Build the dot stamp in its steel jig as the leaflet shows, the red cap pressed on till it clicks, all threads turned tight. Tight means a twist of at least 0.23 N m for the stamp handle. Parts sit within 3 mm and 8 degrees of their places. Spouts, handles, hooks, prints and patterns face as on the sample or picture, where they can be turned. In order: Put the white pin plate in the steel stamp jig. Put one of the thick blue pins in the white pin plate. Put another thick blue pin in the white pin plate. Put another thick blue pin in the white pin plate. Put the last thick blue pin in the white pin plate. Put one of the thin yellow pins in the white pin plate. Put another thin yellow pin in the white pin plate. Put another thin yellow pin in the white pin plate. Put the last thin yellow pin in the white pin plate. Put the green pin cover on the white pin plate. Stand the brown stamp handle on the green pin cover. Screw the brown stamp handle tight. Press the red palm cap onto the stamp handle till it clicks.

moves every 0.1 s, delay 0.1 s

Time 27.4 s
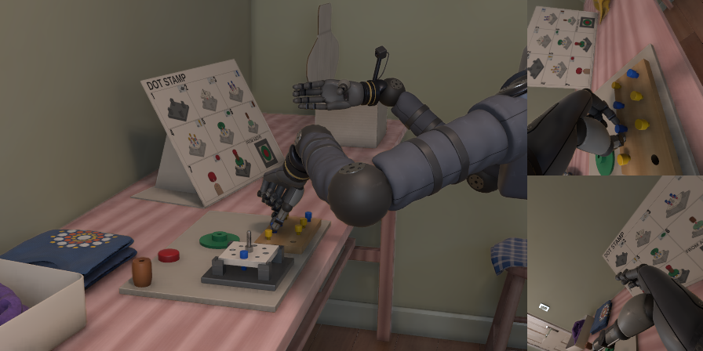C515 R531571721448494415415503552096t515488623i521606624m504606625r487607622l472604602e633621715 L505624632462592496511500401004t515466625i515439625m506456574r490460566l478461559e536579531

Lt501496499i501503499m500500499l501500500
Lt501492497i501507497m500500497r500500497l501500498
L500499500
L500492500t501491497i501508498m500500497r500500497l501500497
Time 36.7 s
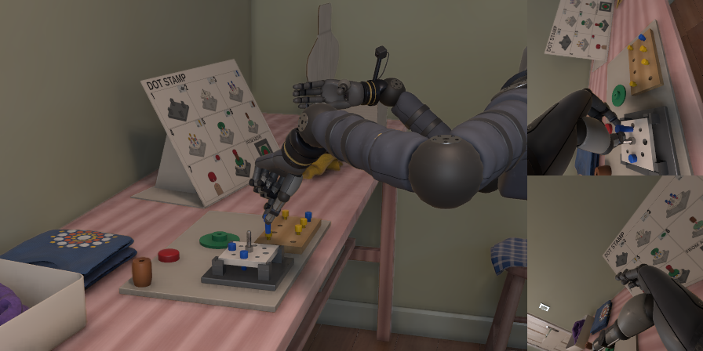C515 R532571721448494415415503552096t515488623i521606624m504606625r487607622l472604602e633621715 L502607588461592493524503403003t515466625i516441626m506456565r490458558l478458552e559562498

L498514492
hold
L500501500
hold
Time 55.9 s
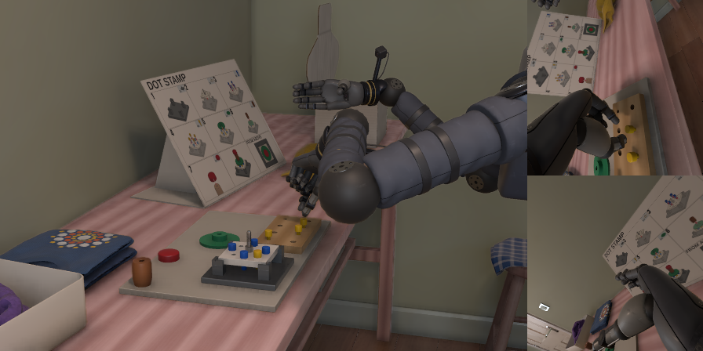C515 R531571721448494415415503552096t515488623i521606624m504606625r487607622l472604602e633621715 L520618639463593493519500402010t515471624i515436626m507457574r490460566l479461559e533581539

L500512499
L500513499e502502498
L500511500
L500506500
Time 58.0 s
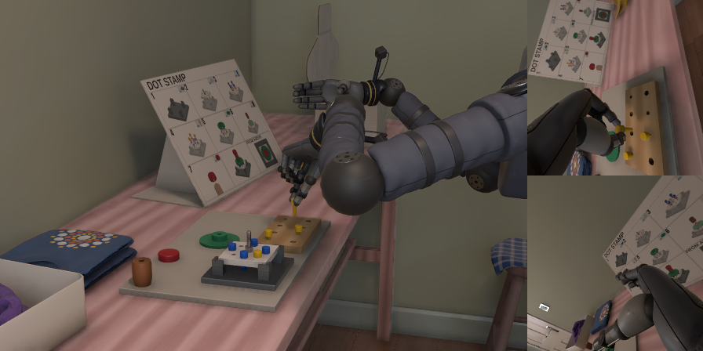C515 R531571721448494415415503552096t515488623i521606624m504606625r487607622l472604602e633621715 L514610630464593488533501406003t515466624i516442626m507456567r491460559l479461553e533576534

L472489462500482501500
L471492461500482501500m500499499r500498499l500499499
L471495460501482500500e511490477
L472498460501482500500e511491479
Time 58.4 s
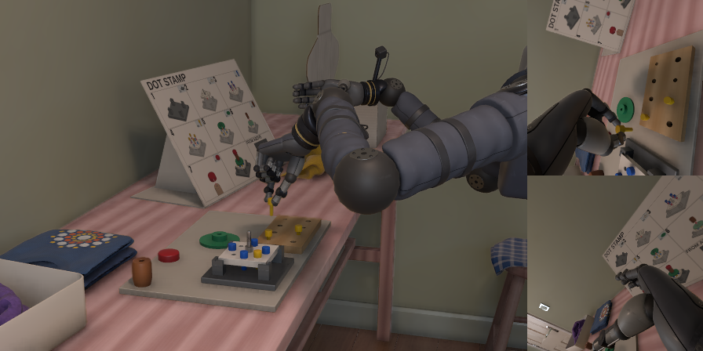C515 R531571721448494415415503552096t515488623i521606624m504606625r487607622l472604602e633621715 L500605610469593478560502420003t515466624i516442626m507456565r490458558l478459552e538571522

L473502463500483501500e510495483
L475506467500485501500
L481510474500489500500
L490514485500494500500
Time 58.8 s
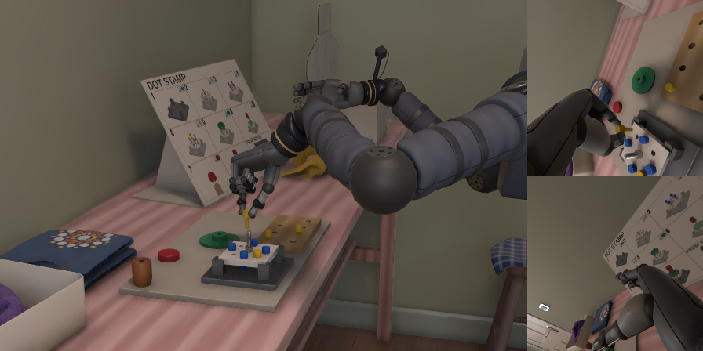C515 R531571721448495415415503552096t515488623i521606624m504606625r487607622l472604602e633621715 L490607595474593473576502435003t515466624i516442626m507455565r490458557l478459552e543570515

L496512494500497501500
hold
L500501500
hold
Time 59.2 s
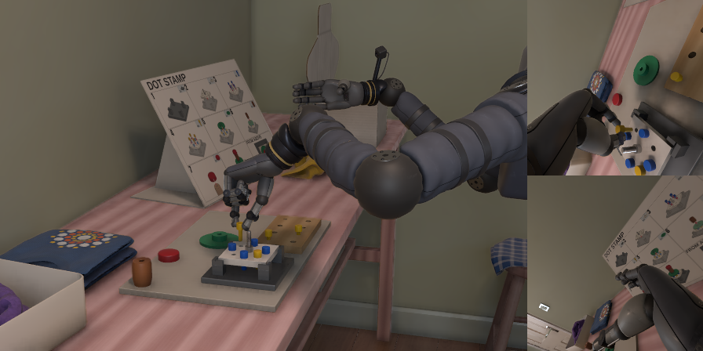C515 R531571721448494415415503552096t515488623i521606624m504606625r487607622l472604602e633621715 L489611594474592472578503438003t515466624i516442626m507455565r490458557l478459552e543571514

hold
L501502500499500500500
L501504501498500500500
L501505501
L500505500
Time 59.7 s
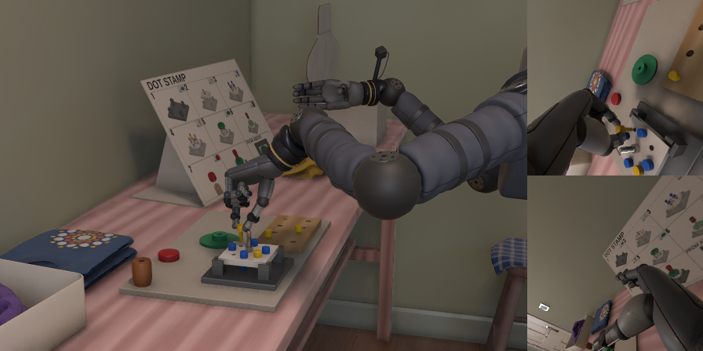C515 R531571721448494415415503552096t515488623i521606624m504606625r487607622l472604602e633621715 L489612594474592470578502437003t515466624i516442626m507455565r490458557l478459552e543571515

L500506500
L500506500
hold
hold
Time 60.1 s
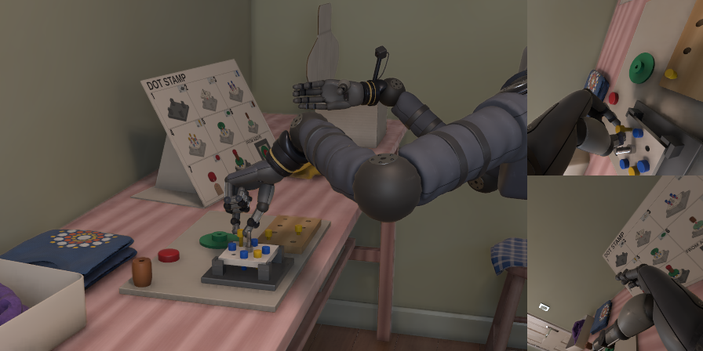C515 R531571721448494415415503552096t515488623i521606624m504606625r487607622l472604602e633621715 L489614594474592470578502437003t515466624i516442626m507455565r490458557l478459552e543572515

hold
L500504500t501497499i501504499
L500508500t499500500i500501500
L500508499t500501500i500498500
L501506499t500502500i499497500
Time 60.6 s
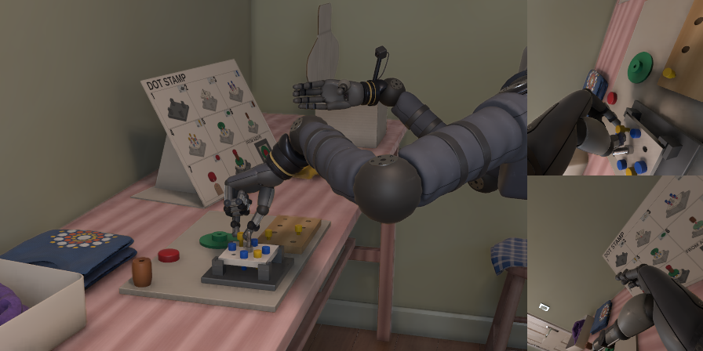C515 R531571721448494415415503552096t515488623i521606624m504606625r487607622l472604602e633621715 L489616594474592470578502437004t515467624i516441626m507455565r490458557l478459552e543573515

L501503500t500504500i499496500
hold
Lt500501500i500497500m500500502r500500502l500501502
Lr500500504l500500503
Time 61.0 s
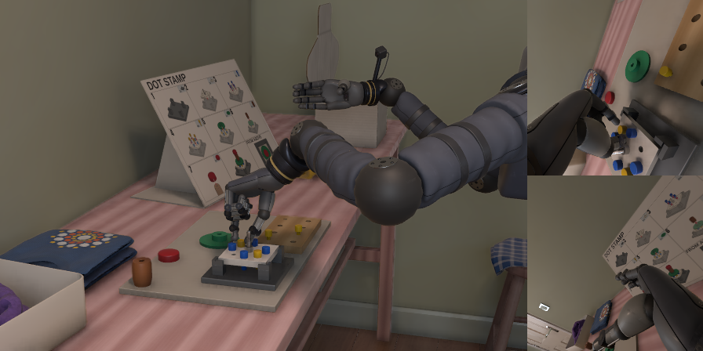C515 R531571721448494415415503552096t515488623i521606624m504606625r487607622l472604602e633621715 L490618594474592470578502437010t515471625i515437626m507455565r490458557l478459552e544573515

L500499500i500499499m500502505r500501503l500500504
L500492500m499501504l500500503
L501485501r500500502
L504483504500499500500m500500502r500500502l500500502
